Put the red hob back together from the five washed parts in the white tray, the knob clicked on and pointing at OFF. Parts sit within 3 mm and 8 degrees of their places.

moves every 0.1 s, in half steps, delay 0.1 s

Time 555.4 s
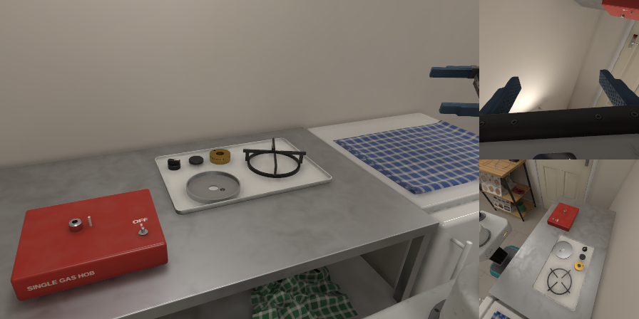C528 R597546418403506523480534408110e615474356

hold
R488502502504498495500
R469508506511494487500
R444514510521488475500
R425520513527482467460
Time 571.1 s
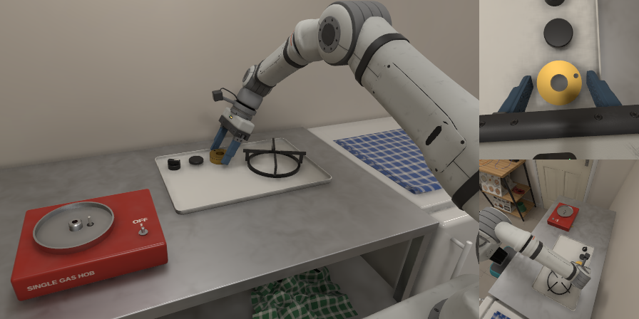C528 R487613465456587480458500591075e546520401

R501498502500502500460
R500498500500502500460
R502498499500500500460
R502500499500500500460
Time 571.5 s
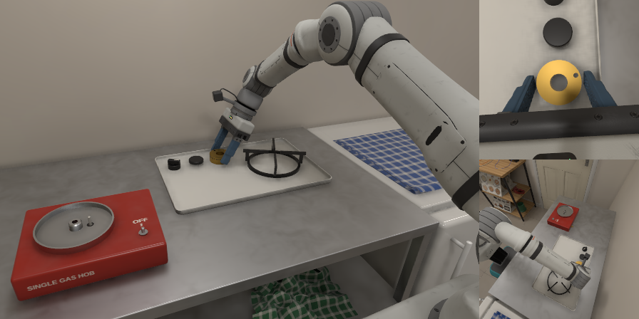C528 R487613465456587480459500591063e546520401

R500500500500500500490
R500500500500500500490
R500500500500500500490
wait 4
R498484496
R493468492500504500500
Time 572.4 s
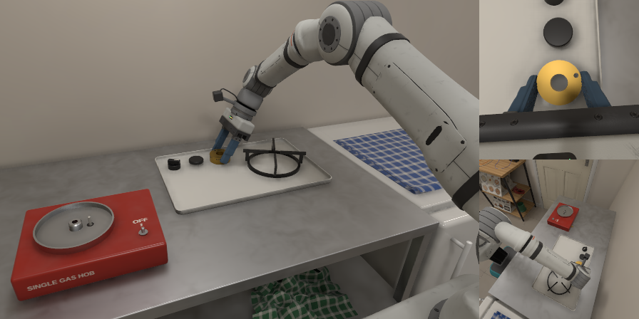C528 R487613465456587480459500591057e546519401

R483454477500514500500
R473452458500526500500
R457456439500536500500
R448464426500544500500
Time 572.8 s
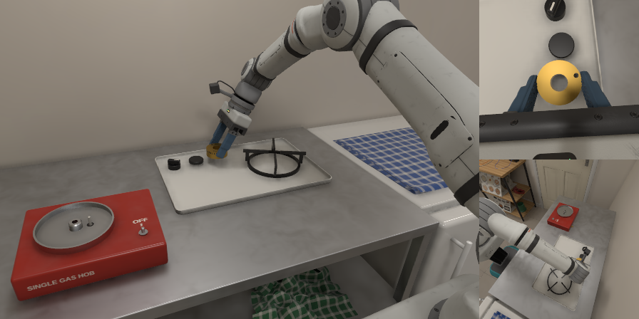C528 R485607462455587483465500594057e546511396

R442472418500550500500
R441476414500552500500
R440478412500552500500
R441478414498552501500
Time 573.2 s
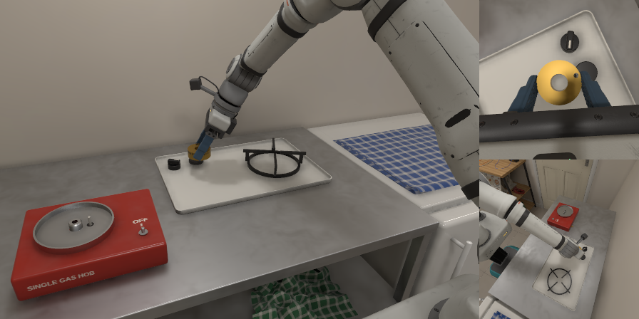C528 R473600446452588501500500600057e542495381

R443480417498550501500
R448482421500548500500
R454486429501542502500
R459488438501536502500
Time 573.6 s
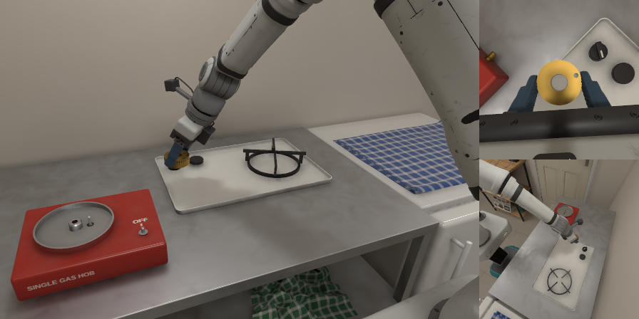C528 R462596429455588517535500594057e537486366

R467490448498532501500
R470492453498530501500
R471492455498528501500
R472492456498526501500
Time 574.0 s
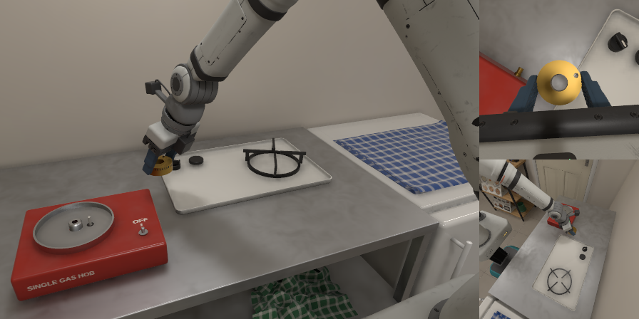C528 R455595418460588527555500583057e534483357

R472494454500528500500
R469494451500530500500
R464492442500534500500
R461492437500540500500
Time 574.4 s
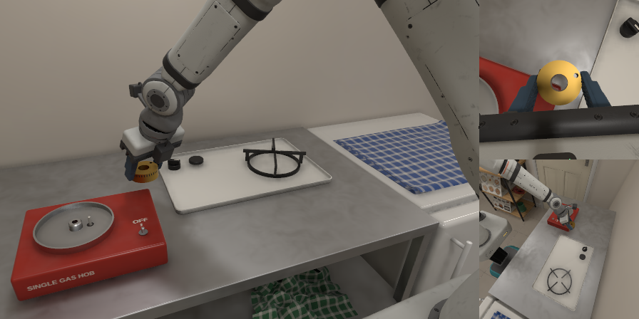C528 R450593409466587534570499571057e530483350

R455492426500546500500
R452494417498550501500
R447494411498552501500
R447496408500554500500
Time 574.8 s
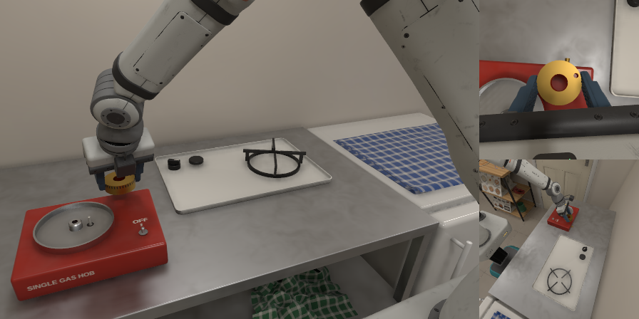C528 R441592395478588543588499547057e522484341

R451500415500550500500
R457506425500542500500
R472512449500530500500
R483512468500518500500
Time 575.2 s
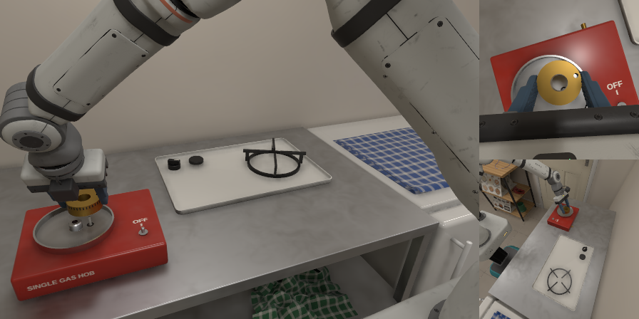C528 R431592378494587548599499515057e512491332

R492508486501508502500
hold
hold
hold
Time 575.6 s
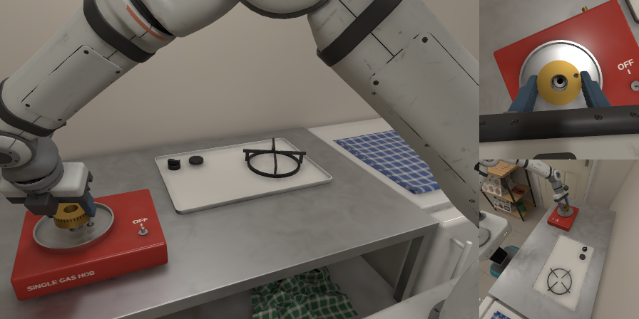C528 R429594374497587549600499506057e508495330

hold
R501502502497502499500
R502506504
R502510504
R501512502
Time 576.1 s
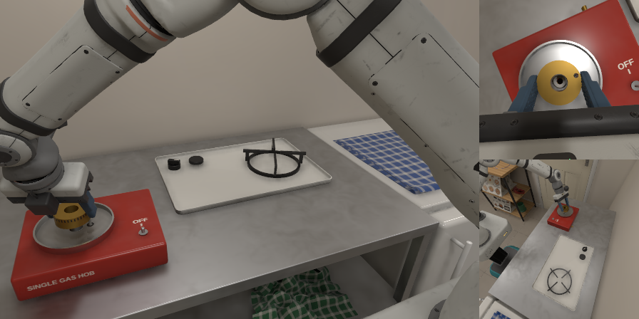C528 R429594374498588548600499506057e508495331

R500512500
R500512500
R500510500
R500510500
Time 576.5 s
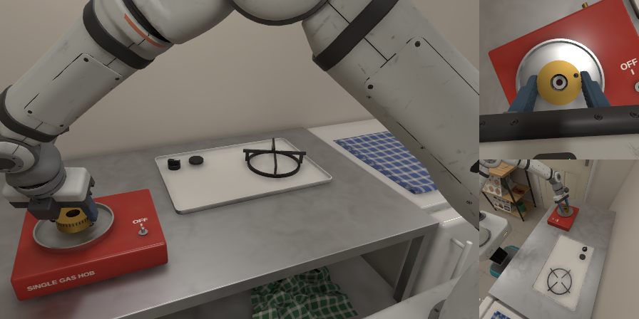C528 R429597374498588548600499506057e507496331

R500510500
R502510499
R502506499
hold
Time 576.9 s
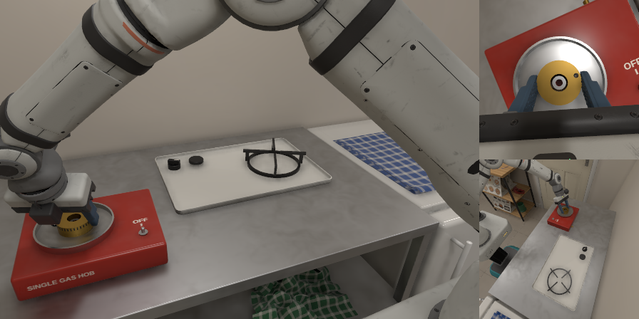C528 R429599374498588548600499506057e507497331

hold
R500502500500500500518
hold
hold
hold
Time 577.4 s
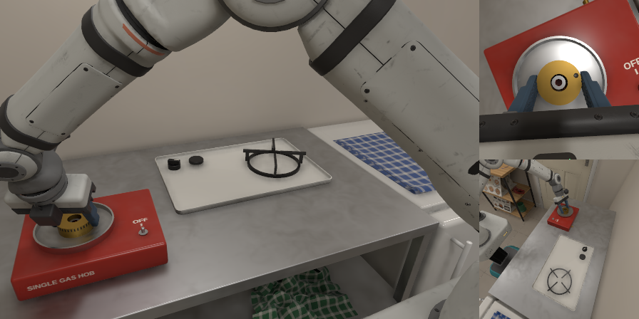C528 R429599374498587549600499506062e506497331

hold
hold
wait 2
R502484504
R505470509500498500500
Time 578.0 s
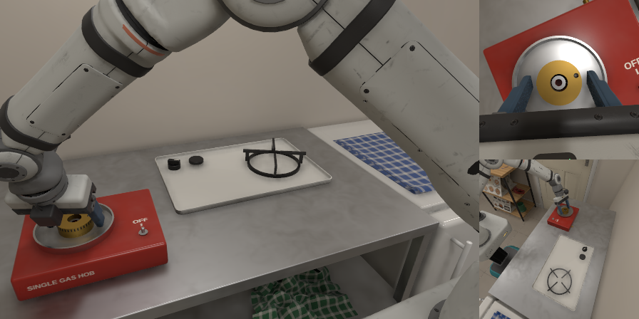C528 R429599374498588548600499506075e506497331

R513460525500496500500
R524462544500492500474
R534474570500488500500
R545486587500484500500
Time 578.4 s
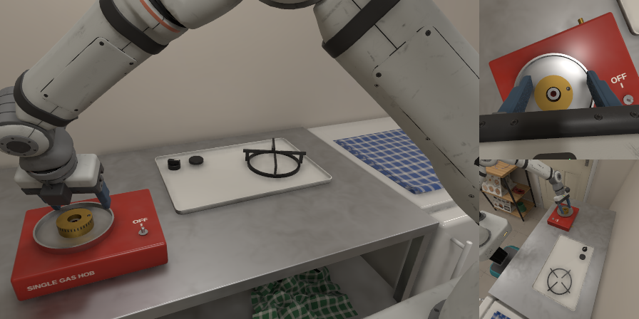C528 R432592380496588548600499510075e510493333

R550498596500482500500
R551502597500482500500
R549504598501482502500
R552508599501482502500
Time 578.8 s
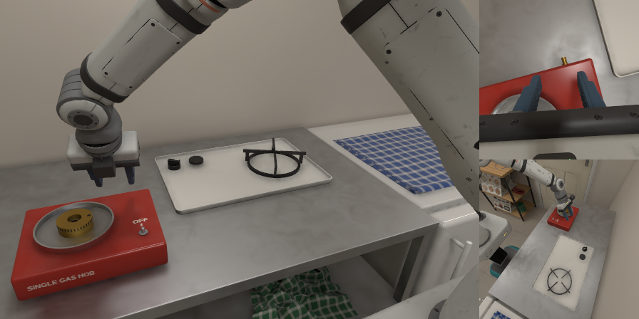C528 R442592399490588547598499522049e518488342

R552510599500482500500
R552510599502482499500
R549510598502482499500
R551512597500482500500
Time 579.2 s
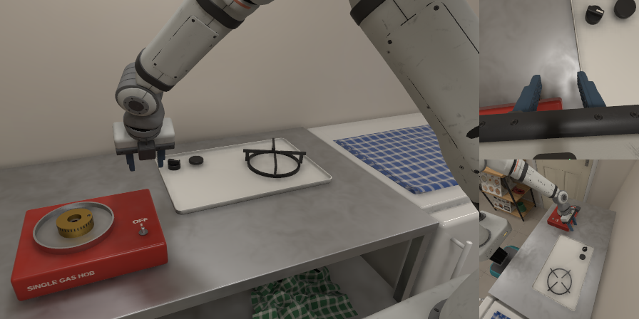C528 R452594419484587546594499534049e524487352

R552514599500482500500
R552518599501482502500
R551520597501482502500
R550520596502484499500
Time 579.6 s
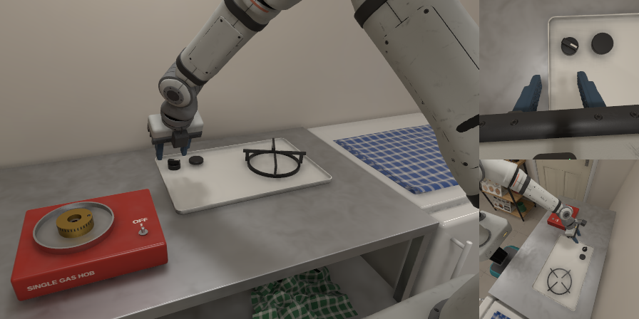C528 R461597436479588543590500544049e529489363

R547522590502484499500
R542526577502486499500
R531526556500490500500
R519522535500494500500
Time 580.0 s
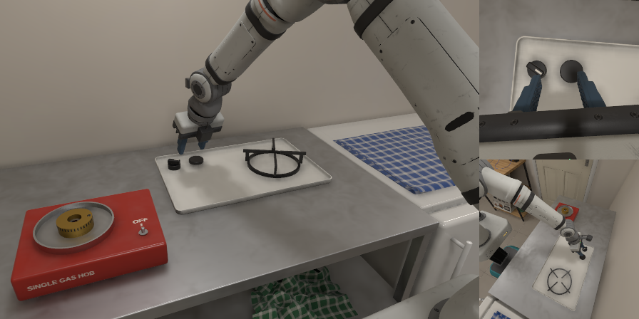C528 R471602456474588541584500555049e534494374

R509512516500496500500
hold
R500498500
hold
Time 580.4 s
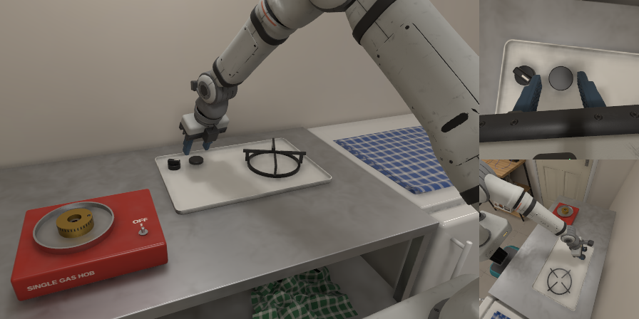C528 R473604459473588540582500557049e535497378

hold
R497510504
R496522509
R495532512502500499500
R498534508
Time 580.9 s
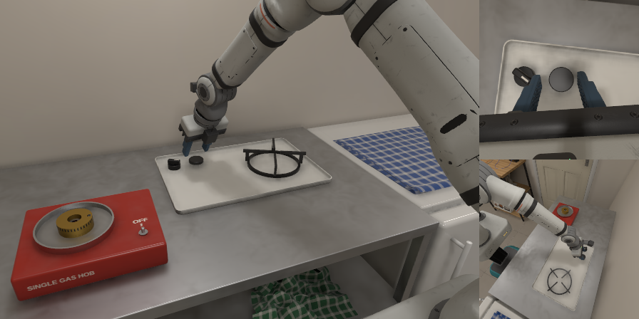C528 R472606460473588540582500557049e534499379

R499526503
R500518500
R501508502
hold
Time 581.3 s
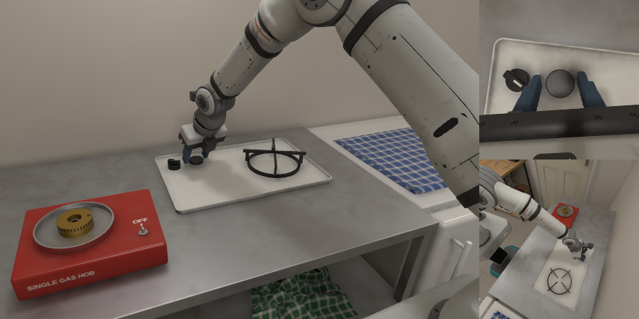C528 R472612461473587540582499557049e532502381

R500500500
R500500500500500500460
R499500498500500500460
R500500500500500500460
